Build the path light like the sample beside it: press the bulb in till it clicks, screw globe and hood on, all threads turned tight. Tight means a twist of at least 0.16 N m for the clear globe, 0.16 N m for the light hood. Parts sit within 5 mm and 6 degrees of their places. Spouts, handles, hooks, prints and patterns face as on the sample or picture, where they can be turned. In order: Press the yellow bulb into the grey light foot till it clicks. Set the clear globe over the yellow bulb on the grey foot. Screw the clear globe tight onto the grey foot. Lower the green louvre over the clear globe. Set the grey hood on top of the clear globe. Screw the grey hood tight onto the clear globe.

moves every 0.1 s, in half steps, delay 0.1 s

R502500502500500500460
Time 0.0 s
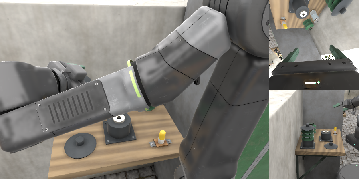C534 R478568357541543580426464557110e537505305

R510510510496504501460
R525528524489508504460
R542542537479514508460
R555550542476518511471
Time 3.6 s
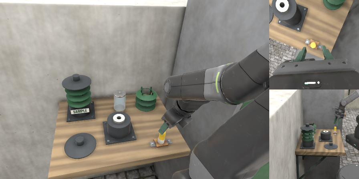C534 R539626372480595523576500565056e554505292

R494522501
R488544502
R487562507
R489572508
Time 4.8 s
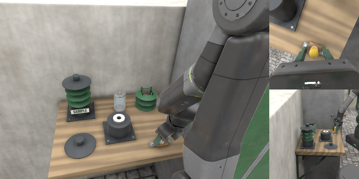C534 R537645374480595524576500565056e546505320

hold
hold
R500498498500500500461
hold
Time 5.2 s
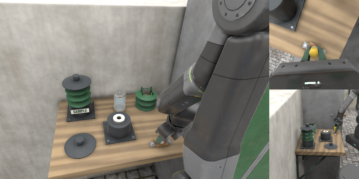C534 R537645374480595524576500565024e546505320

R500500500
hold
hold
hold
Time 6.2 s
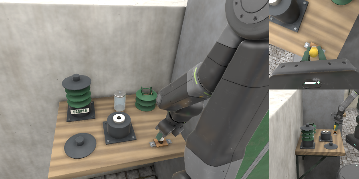C534 R535639374479595523574500567024e548505313

R429440522500492500500
R420450526500492500500
R414458527500494502500
R410464528500494502500
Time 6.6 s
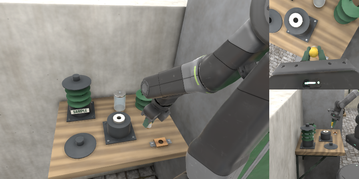C534 R519627379479595522571500571024e551504304

R408472528500492502500
R410478528500492502500
R418486526500492500500
R431496522500494500500
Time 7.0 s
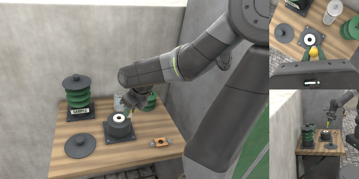C534 R499621385477595521567500575024e547504310

R458510512500496502500
R483518505500496502500
R496514501
hold
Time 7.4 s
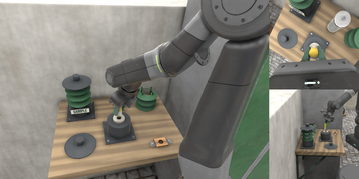C534 R491623388476595520564500577024e540505317

hold
hold
R504506497
R504514497
R502518500
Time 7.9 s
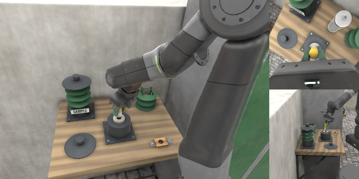C534 R491624388476595520564500577024e540505317

R502516500
R502510500
hold
hold
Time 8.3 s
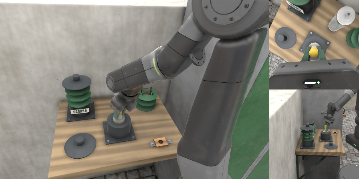C534 R492627388476595520564500577024e538506319

R500504500
R498510500
R498518500
R498524500
R496528501
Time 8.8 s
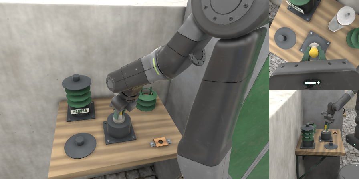C534 R492627388476595520564500577024e537506320

R496530503
hold
hold
R498514500
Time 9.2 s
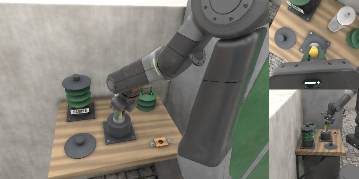C534 R492628388475595521564500577024e537506320

R500498500
R502496498
R502494498
hold
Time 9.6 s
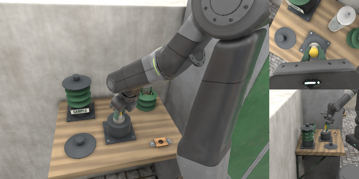C534 R492628388476595520564500577024e538506319

hold
R500494500500500500522
hold
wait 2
R502496498
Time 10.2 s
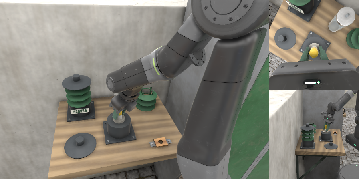C534 R491627388476595520564500577043e538506319

hold
hold
hold
R502482500500500500538
R502460500500498498500
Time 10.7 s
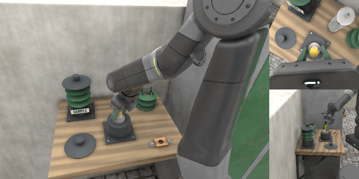C534 R492627388476595520564500577046e538506319

R500438502502488498500
R500424508505476495500
R499430535506470491500
R496448564504468487500
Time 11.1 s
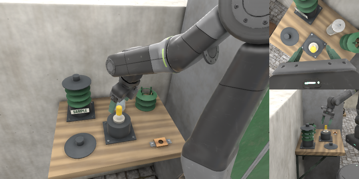C534 R492612390476595520554496584084e544505312

R494472585499466486500
R493490591497466484500
R496506593495470483500
R497518588494472481500
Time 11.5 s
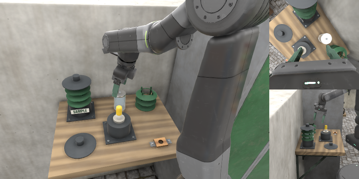C534 R490607408483598513530492595084e537506323

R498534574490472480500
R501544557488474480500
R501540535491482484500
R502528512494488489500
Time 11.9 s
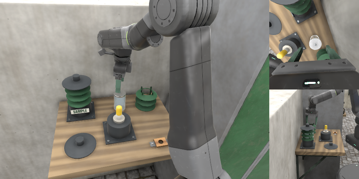C534 R490615424496600502509498600084e525514344

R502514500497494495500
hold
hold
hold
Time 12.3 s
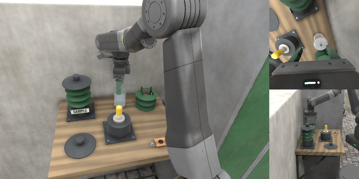C534 R490618424500600500505500600084e522517348

hold
hold
R502498498
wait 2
R499494504509512504500
R498492513516524509500
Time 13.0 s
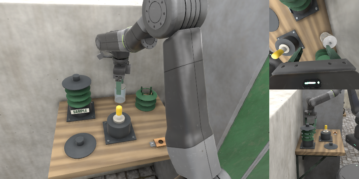C534 R490618425500600501507499600084e522517348

R501492516516530511500
R502494518516530511500
R501494516514530511500
R501492516513532512500
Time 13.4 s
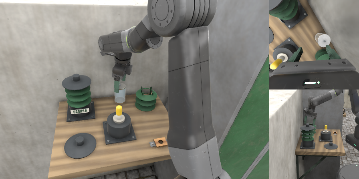C534 R490616428493599514529488595084e525515345

R501494516511532512500
R499494516511532512500
R501494516509532513500
R501496514505534513500
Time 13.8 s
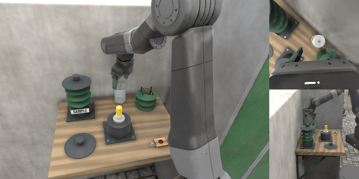C534 R490615432489596524553485583084e526514343

R501496514503534514500
R501498514503532514500
R501500514500532512500
R501502514498534513500
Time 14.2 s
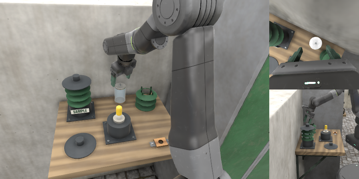C534 R490615436486594530574490566084e527514343

R500504512498534511500
R500508508498532511500
R499510506498524509500
R503508504497516507500
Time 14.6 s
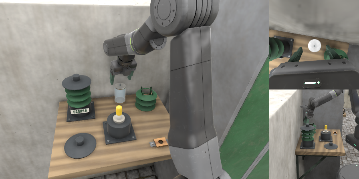C534 R490617439486594531589498546084e526514345

R502504500498508502500
hold
R500498498500500500500
hold
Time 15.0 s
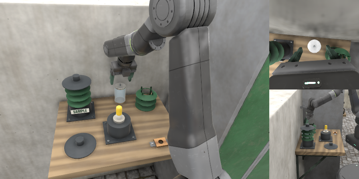C534 R490618439486594531591500541084e525515346

R502502498
R500516500
R499534504
R497550507
R496558509
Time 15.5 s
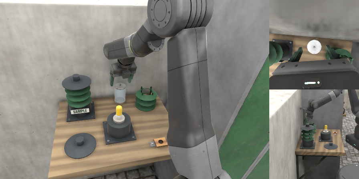C534 R490622440486594531591500541084e524516349

R497550507
R498532502
R500514500
hold
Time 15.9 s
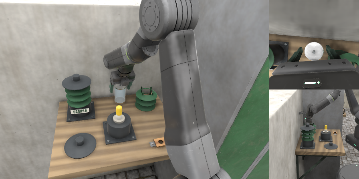C534 R489633442486594531591500541084e521520354

hold
R500498498500500500469
hold
hold
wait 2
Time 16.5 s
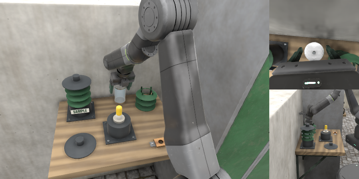C534 R489633442486594531591500541084e520520355

hold
hold
hold
R501476496502490500500
R500452490502480500500
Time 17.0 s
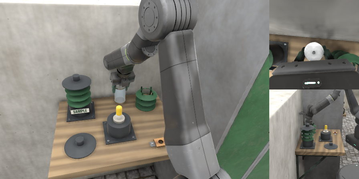C534 R489633442486594531591500541057e520520355

R500428471500474500500
R501414455498472500500
R503410440500470500500
R502418428500470500500
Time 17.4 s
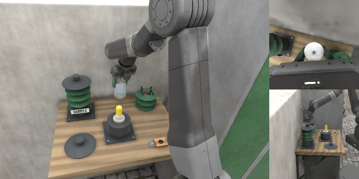C534 R489619436480594528582500557057e526514345

R503426420500470500500
R504430416500472500500
R507438409498472500500
R506444405498470500500
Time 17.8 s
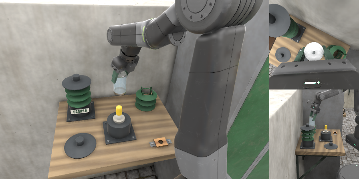C534 R490602419475594524567499574057e536507328

R505456401500470500500
R507470399500470500500
R507500409498470500500
R504534426498472498500
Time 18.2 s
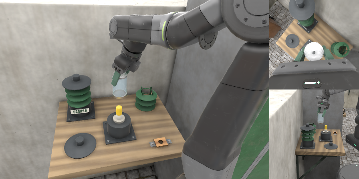C534 R491592398470594517548499588057e547504310

R500564457500472498500
R499578484500472500500
R499566496498478500500
R502542498500486500500
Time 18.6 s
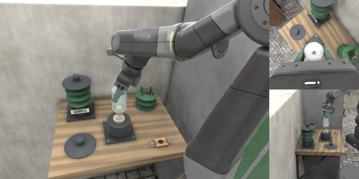C534 R491604387467594510528500596057e548504309

R502520498
R502504500500498500500
R500498500
hold
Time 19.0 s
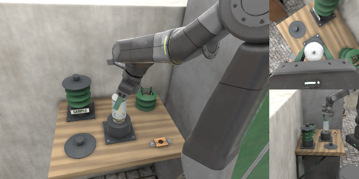C534 R491610387467594507521500598057e545505313

hold
hold
R500506500
R500514500
R500518500
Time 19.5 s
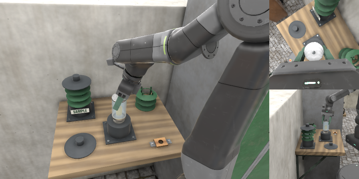C534 R491612387467594507521500598057e545505313

R500516500
hold
R500502498
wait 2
R500502500500516500500
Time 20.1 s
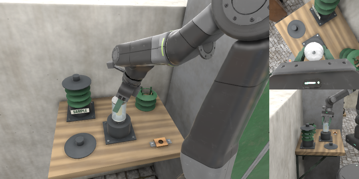C534 R491614387466594507521500598057e543505315

R500502500500532500500
R500502500500538500500
R502502500500538500500
R502502500500538500500
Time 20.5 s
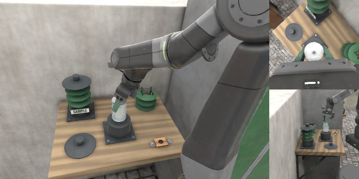C534 R491614388468594514540500592057e545505313

R502502500500538500500
R502502500500538500500
R502500500500540500500
R502500500500540500500
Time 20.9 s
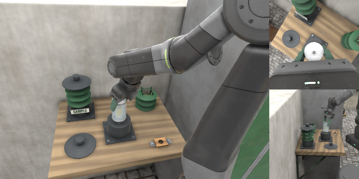C534 R491614388474594522564500577057e546505311

R502500500500538500500
R502500500500538500500
R502500500500538500500
R502500500500538500500
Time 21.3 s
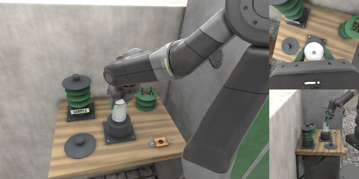C534 R491614388481594529584500554057e545505311

R502500500500538500500
R502500500500538500500
R502500500500538500500
R502500500500538500500
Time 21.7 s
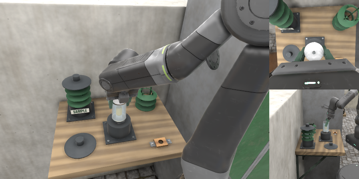C534 R492614389491594533596500527057e544505311

R502500500500538500500
R502500500500538500500
R502500500500534500511
R502500500500520500500
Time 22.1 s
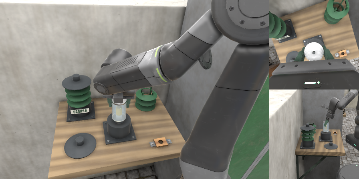C534 R492614389501594534600500498057e541505313

hold
hold
hold
hold
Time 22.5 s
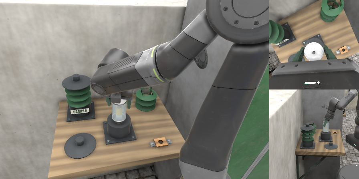C534 R492614389504594534599500489068e540505314

R500500498498494498500
R500500498494464489500
R500500500491432477500
R502500500491418473500
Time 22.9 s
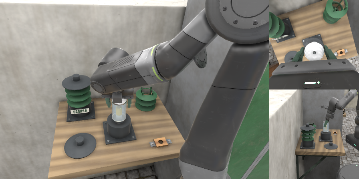C534 R492614388503595532599494509068e540505314

R502500498491416473500
R502500498489414476500
R500498498489414478500
R500498498489414478500
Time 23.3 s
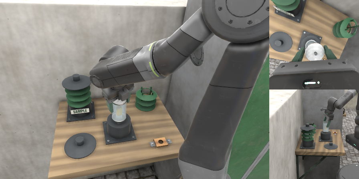C534 R492614388502596526571480568068e539505315

R500500498490412480500
R500500500490412482500
R502500498490412482500
R502500498491412484500
